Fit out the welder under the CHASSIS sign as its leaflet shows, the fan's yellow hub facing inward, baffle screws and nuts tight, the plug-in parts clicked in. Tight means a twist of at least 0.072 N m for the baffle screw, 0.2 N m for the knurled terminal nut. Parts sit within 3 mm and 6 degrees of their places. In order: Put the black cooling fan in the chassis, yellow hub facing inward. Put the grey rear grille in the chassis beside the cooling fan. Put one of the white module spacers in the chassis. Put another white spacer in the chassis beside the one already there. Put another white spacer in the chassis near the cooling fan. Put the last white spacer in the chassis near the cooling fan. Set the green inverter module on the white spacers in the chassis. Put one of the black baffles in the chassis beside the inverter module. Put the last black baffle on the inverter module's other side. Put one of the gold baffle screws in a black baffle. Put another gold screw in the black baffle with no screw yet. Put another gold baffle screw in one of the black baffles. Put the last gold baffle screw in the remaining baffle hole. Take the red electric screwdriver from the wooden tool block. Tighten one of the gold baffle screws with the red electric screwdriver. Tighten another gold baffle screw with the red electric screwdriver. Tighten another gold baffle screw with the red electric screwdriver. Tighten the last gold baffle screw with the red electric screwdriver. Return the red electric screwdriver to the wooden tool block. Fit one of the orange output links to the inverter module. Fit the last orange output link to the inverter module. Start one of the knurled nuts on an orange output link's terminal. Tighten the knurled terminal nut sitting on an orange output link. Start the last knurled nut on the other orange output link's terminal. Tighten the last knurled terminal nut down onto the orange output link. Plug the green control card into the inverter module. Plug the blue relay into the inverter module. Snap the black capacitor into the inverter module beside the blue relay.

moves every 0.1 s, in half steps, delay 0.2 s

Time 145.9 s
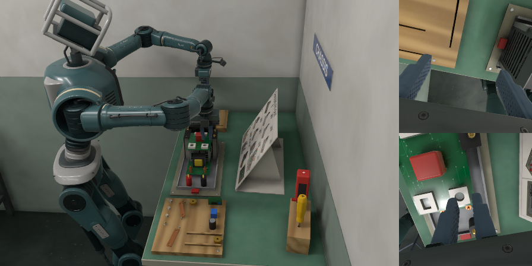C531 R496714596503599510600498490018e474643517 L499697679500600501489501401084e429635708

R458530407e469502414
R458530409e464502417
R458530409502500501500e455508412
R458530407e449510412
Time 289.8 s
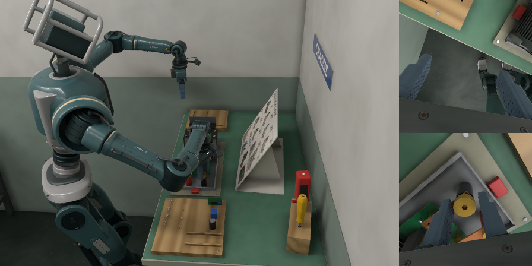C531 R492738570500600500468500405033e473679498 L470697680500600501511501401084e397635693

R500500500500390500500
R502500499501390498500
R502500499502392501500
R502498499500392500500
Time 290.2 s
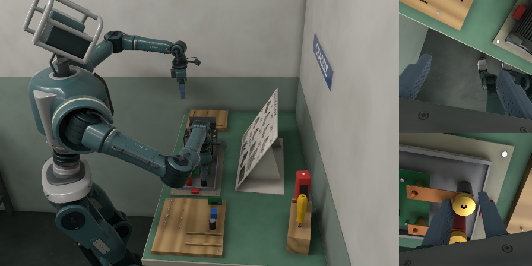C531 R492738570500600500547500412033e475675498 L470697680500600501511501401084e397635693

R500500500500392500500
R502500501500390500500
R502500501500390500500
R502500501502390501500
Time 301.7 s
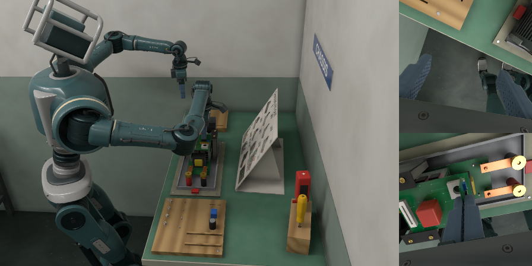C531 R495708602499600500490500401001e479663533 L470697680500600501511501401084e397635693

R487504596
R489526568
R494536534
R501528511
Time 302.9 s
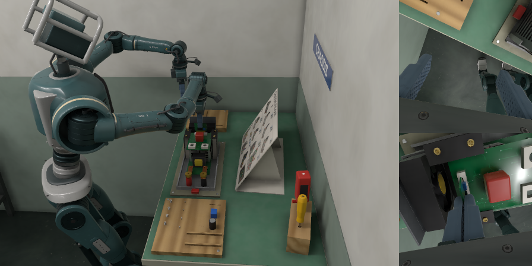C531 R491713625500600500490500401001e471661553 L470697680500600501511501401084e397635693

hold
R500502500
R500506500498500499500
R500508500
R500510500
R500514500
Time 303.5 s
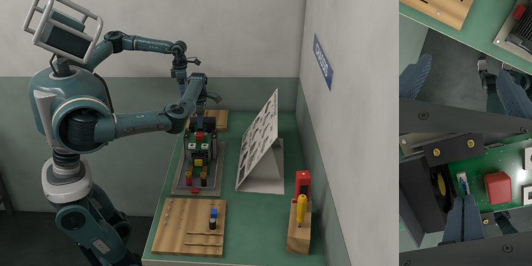C531 R492714625501600500490500401001e470662554 L470697680500600501511501401084e397635693

R500518500
R500520500
R500524500
hold
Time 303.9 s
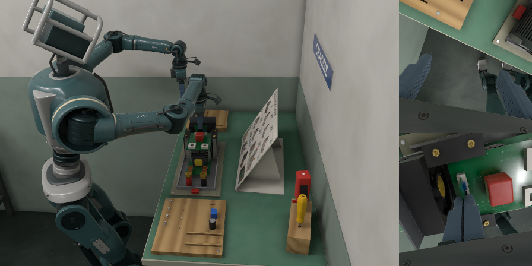C531 R492715626501600500490500401001e470662554 L470697680500600501511501401084e397635693

hold
hold
R501508498
R501500498
R500498500
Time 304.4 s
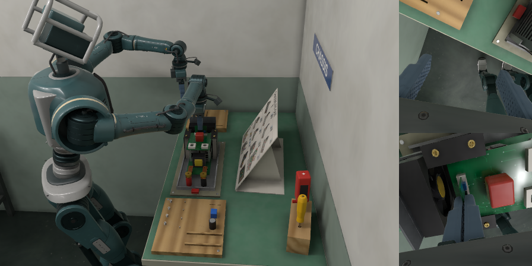C531 R491715626500600500490500400001e470662554 L470697680500600501511501401084e397635693

hold
hold
hold
R500498500501500498513
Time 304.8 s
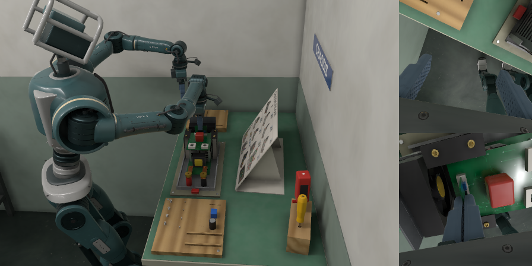C531 R492715625500600499490499401001e470662554 L470697680500600501511501401084e397635693

hold
hold
hold
R501496498
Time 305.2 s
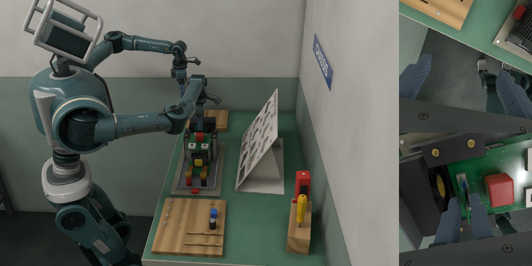C531 R491715625501600500490500401014e470662554 L470697680500600501511501401084e397635693

R501476498
R501458490
R504462459
R509482428
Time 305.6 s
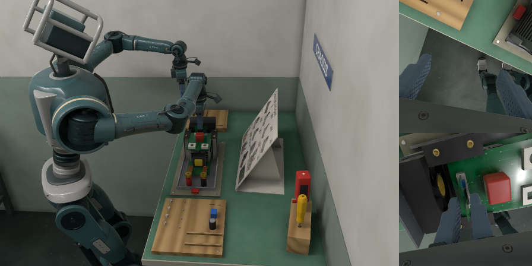C531 R492710625501600500490500401014e472660552 L470697680500600501511501401084e397635693

R512500408
R510516401
R509524398
R511528399499500502528
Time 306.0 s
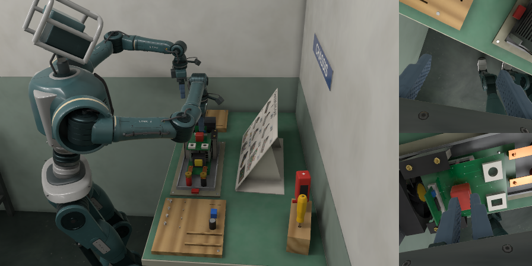C531 R493709607501600500490500401014e479663534 L470697680500600501511501401084e397635693

R512530401
R510534401498500499500
R510534401
R510532401
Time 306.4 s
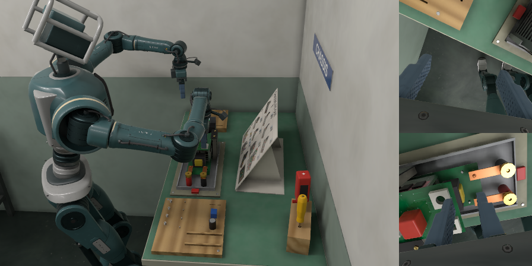C531 R496716585501600500490500401038e480667512 L470697680500600501511501401084e397635693

R510532401
R510532403
R512532403
R512532403
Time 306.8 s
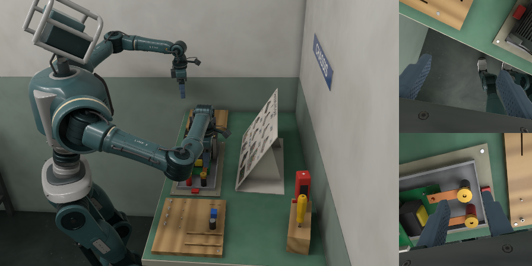C531 R497723563501600500490500401042e476669492 L470697680500600501511501401084e397635693

R510532401
R510530403
R510532401
R511530405
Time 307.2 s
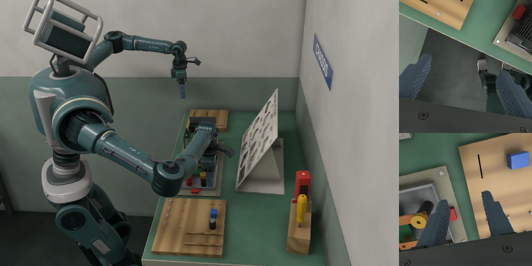C531 R500729542501600500490500401042e468668475 L470697680500600501511501401084e397635693

R510524424
R506518445
R502510471
R500502492
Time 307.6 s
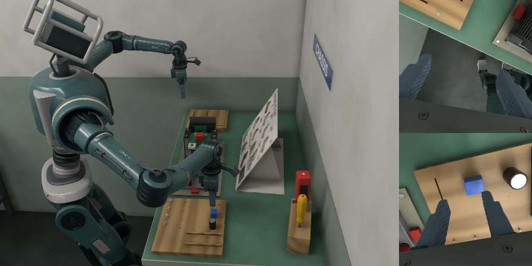C531 R501735525501600500490500401042e460666464 L470697680500600501511501401084e397635693

hold
R500500500
R500504500
R500518500
R498534501
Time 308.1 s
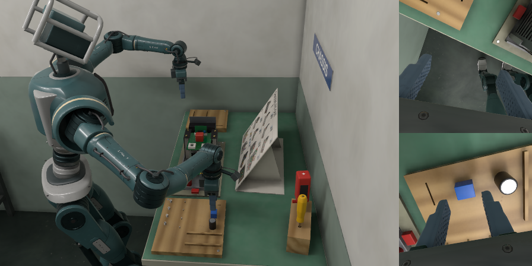C531 R501735524501600499490500401042e460666464 L470697680500600501511501401084e397635693

R499540502
R500538500
R500534500
R500530500
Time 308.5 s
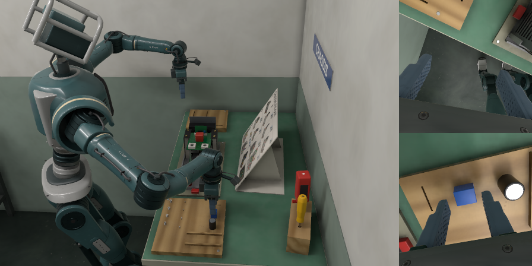C531 R501742524501600499490499401042e460669465 L470697680500600501511501401084e397635693

R500516500
hold
R500500500
R500500500502500501460
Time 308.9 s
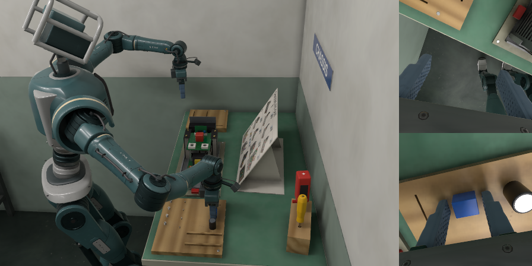C531 R501747524501600499490499400042e460670466 L470697680500600501511501401084e397635693

R500500500502500501460
R500500500500500500461
R500500500
hold
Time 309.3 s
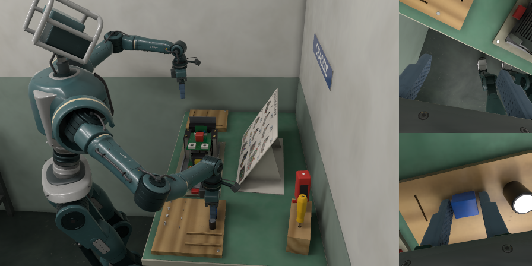C531 R501747524501600500490500401028e460670466 L470697680500600501511501401084e397635693

hold
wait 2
R499480502
R497460510
R491456539
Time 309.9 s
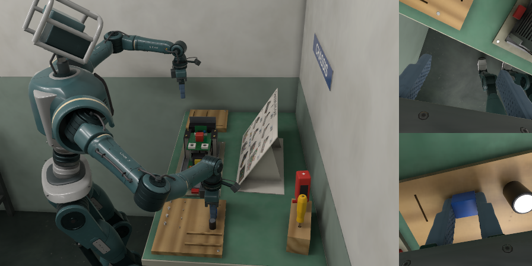C531 R501746525501600500490500400027e460670465 L470697680500600501511501401084e397635693

R483460572
R478462591
R476460597
R475460599
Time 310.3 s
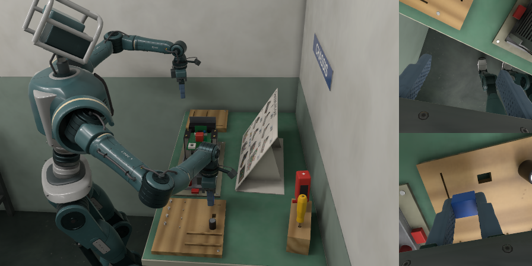C531 R498737538501600500490500400027e465670471 L470697680500600501511501401084e397635693

R475460599e539504572
R475460599
R475460599
R475460601
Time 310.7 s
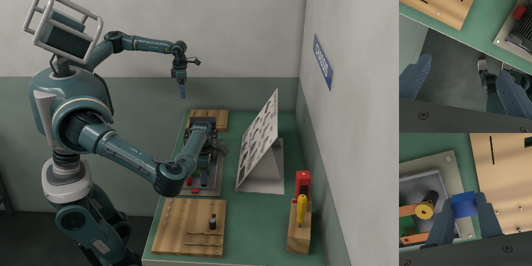C531 R493728559501600500490500400027e473672487 L470697680500600501511501401084e397636693

R473460598
R473460598
R476460597
R476460597
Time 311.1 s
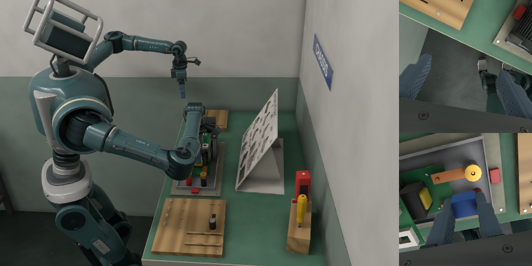C531 R487719581501600500490500401027e478671507 L470697680500600501511501401084e397636693

R475466593
R482488568
R491512539500498500500
R497514516
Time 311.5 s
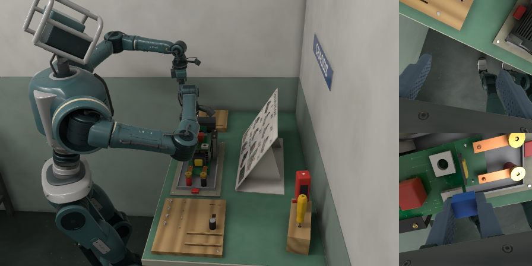C531 R482713600501600499490499400027e479669526 L470697680500600501511501401084e397636693

hold
hold
hold
R498510499
R496516499
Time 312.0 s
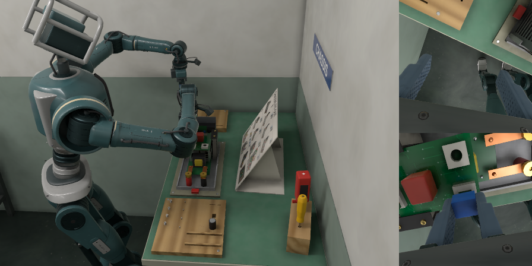C531 R482715602501600500491500400027e478669528 L470697680500600501511501401084e397636693

R498512499501502498500
hold
R501500498500500500500
hold
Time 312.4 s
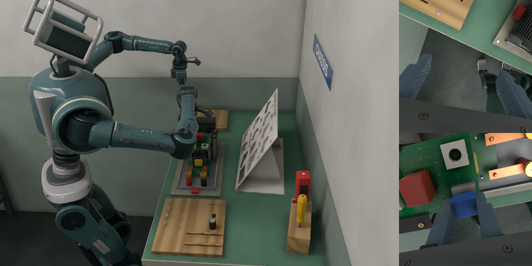C531 R482717602501600500490500400027e478670527 L470697680500600501511501401084e397636693

R500500500
R500502500498500499500
R500504500
R500506500
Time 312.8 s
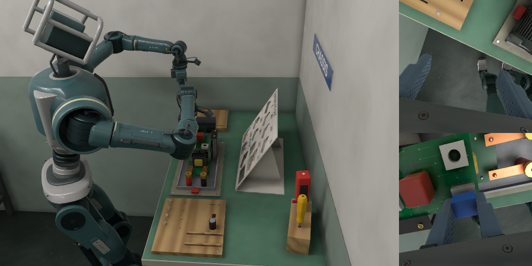C531 R482717601501600500490500400027e478670527 L470697680500600501511501401084e397636693

R500510500
R500514500
R500520500
R500524500
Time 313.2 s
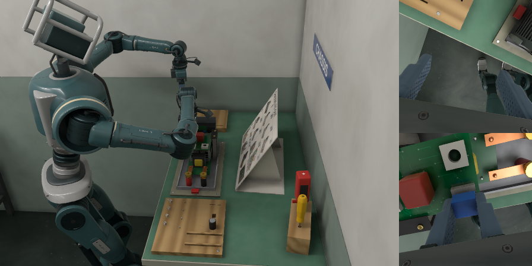C531 R482718601502600499490499400027e478671528 L470697680500600501511501401084e397636693

R501526498
R501522498
hold
hold
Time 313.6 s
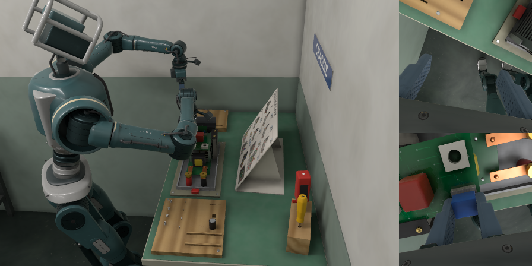C531 R482719602502600500490500400027e477671527 L470697680500600501511501401084e397636693

R501508498
R501500498
R501498498
hold
hold
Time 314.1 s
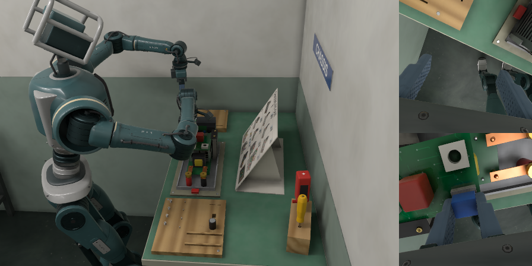C531 R482719602501600499490500400027e478671527 L470697680500600501511501401084e397636693

hold
R500498500498500499513
hold
hold
hold
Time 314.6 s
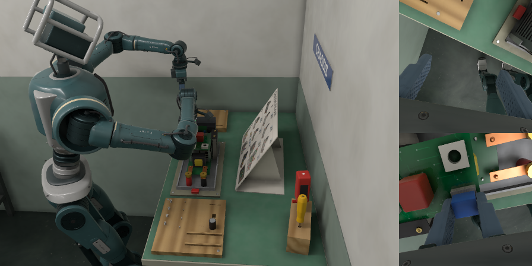C531 R482719601501600499490499400037e477671528 L470697680500600501511501401084e397636693

R500496500
R501476498
R501456490
R508462459
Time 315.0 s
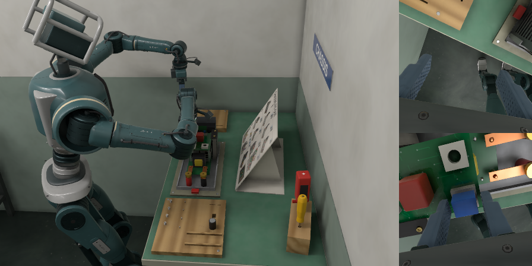C531 R482717601501600499490499400040e478670528 L470697680500600501511501401084e397636693

R516480425
R520500404
R519516399
R521524400
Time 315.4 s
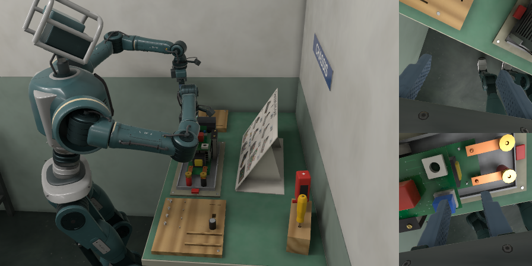C531 R485712587502600499490499400040e480668514 L470697680500600501511501401084e397636693

R520528402
R521530400
R521530400501500502500
R520528402
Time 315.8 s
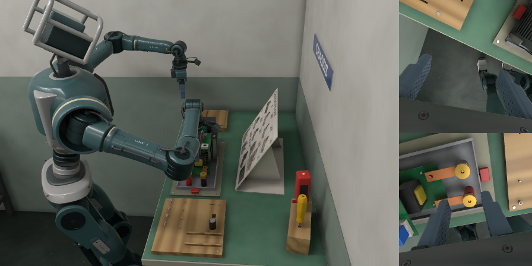C531 R489718566501600499490499400040e476670493 L470697680500600501511501401084e397636693

R519528399
R519530399
R520530402
R521528400
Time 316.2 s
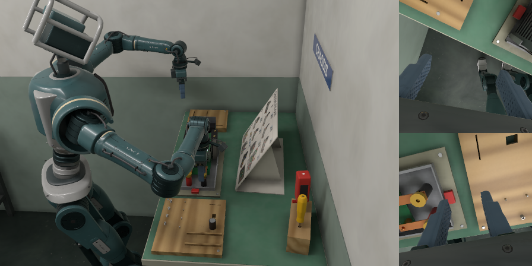C531 R493724544500600500490500400040e467668474 L470697680500600501511501401084e397636693

R521528400
R518528401
R519528406
R517522422
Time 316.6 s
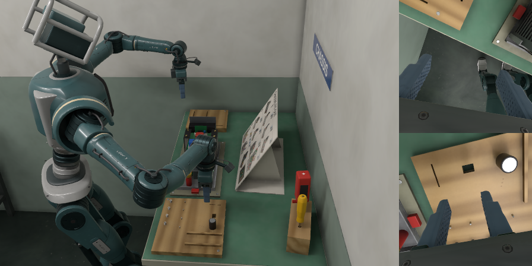C531 R497730522500600500490500400040e457664460 L470697680500600501511501401084e397636693

R510516443
R505508470
R503502490
hold
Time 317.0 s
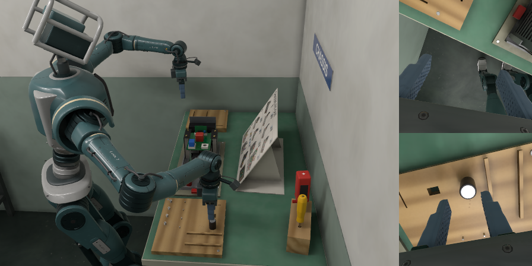C531 R500734509500600500490500400040e452661455 L470697680500600501511501401084e397636693

hold
R499518502
R498536501
R498542501
R499536502
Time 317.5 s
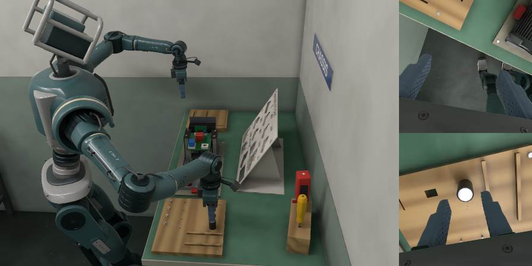C531 R500736510500600500490500400040e452662455 L470697680500600501511501401084e397636693

R500534500
R500528500
R500518500
hold
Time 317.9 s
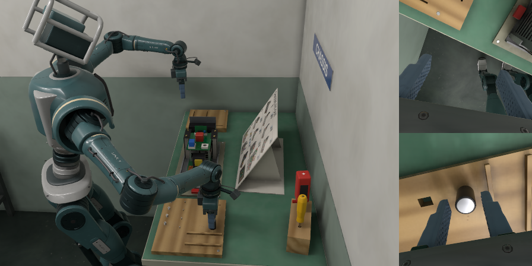C531 R500744510500600499490499400040e453665457 L470697680500600501511501401084e397636693

hold
R500498500500500500460
hold
hold
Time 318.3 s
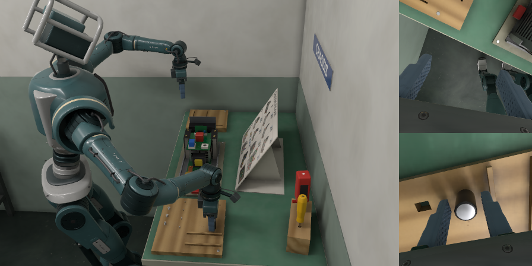C531 R500746510500600500490500400040e453665457 L470697680500600501511501401084e397636693

hold
hold
hold
hold
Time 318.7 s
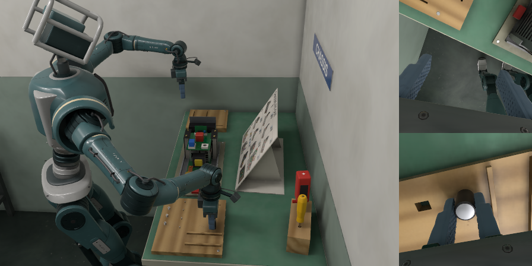C531 R500745510500600500490500400024e453665457 L470697680500600501511501401084e397636693

hold
R499480502
R498462508
R497458539e516492511
R497464574
R497466595
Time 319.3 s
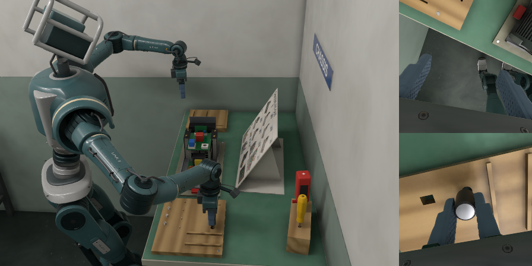C531 R499739513501600500490500400024e454664457 L470697680500600501511501401084e397636693

R496466601
R493464602
R494464600
R495464603
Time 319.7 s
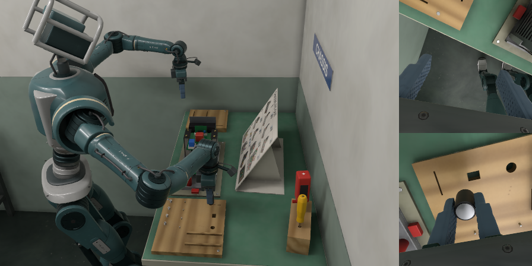C531 R498732534500600499490499400024e463668469 L470697680500600501511501401084e397636693

R496466601
R495464603
R495464603
R495464603
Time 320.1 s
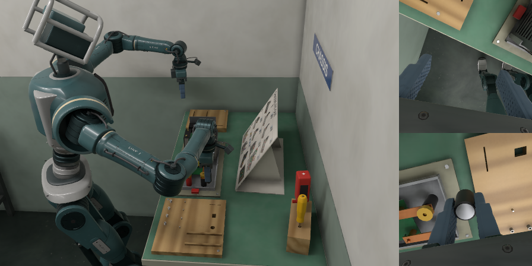C531 R497724556500600499490499400024e473671486 L470697680500600501511501401084e397636693

R494466600
R493466602
R493464602
R494464600
